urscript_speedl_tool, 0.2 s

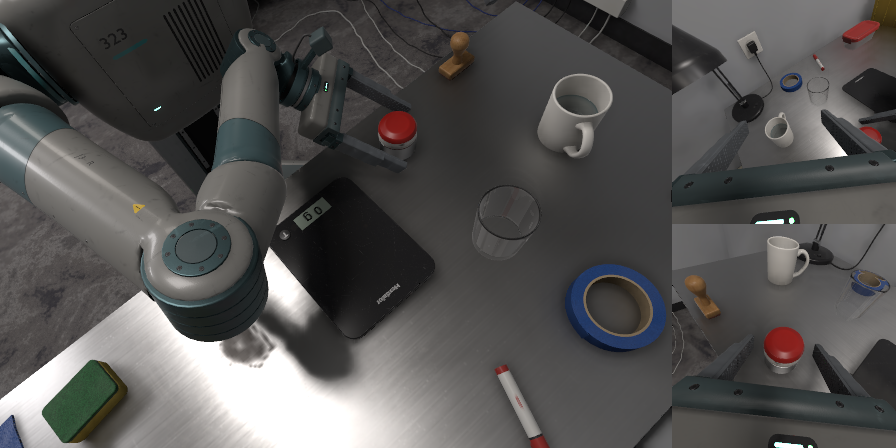R 22 606 439, 78 62 -10, -13 -1 -99, 104. L 204 387 505, 28 61 -74, -96 15 -24, 128. Camera 638, -12 90 42, 99 14 0

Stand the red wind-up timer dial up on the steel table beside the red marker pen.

speedl(in_tool([-0.013, -0.001, 0.022, 0.00, 0.00, 0.00]), a=5) # right
rq_move(48) # right
speedl(in_tool([0.000, 0.000, 0.000, 0.00, 0.00, 0.00]), a=5) # left
rq_move(0) # left
